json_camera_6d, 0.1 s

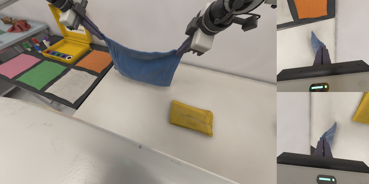R 182 -176 436, -8 5 100, -30 95 -7, 3. L -195 -290 517, 41 20 89, 30 -95 7, 3. Base. Head 20 54. Camera 1351, 0 -58 -81
{"right": {"position": [0.182, -0.176, 0.436], "rotation": [0.950, 0.306, 0.059, -0.302, 0.951, -0.071], "gripper": 0.003}, "left": {"position": [-0.195, -0.290, 0.517], "rotation": [-0.860, -0.243, 0.449, 0.305, -0.950, 0.071], "gripper": 0.003}, "base": [0.000, 0.000, 0.000], "head": [0.352, 0.950]}

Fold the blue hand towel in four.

{"right": {"position": [0.177, -0.141, 0.448], "rotation": [0.950, 0.306, 0.059, -0.302, 0.951, -0.071], "gripper": 0.000}, "left": {"position": [-0.205, -0.257, 0.531], "rotation": [-0.860, -0.240, 0.451, 0.303, -0.950, 0.072], "gripper": 0.000}, "base": [0.000, 0.000, 0.000], "head": [0.352, 0.950]}
